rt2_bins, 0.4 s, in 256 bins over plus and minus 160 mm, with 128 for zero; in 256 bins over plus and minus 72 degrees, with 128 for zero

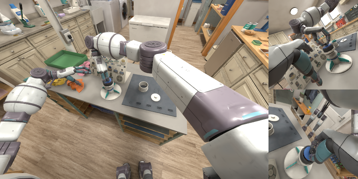R 684 159 192, 0 1 -100, -99 -16 0, 24, tips 22 35 153, 34 80 155, 9 78 155. L 717 345 175, 22 -55 -80, -31 74 -60, 119, tips 21 14 152, 30 -130 154, 6 -130 154. Base. Head -6 52. Camera 148 -8 701, 61 -7 -79, -11 -99 0

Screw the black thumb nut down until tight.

0 128 128 126 128 128 57 243 130 142 123 127 121 126 128 122 126 128 128 128 128 128 128 0 128 128 128 128 128 128 128 128 128 128 128 128 128 128
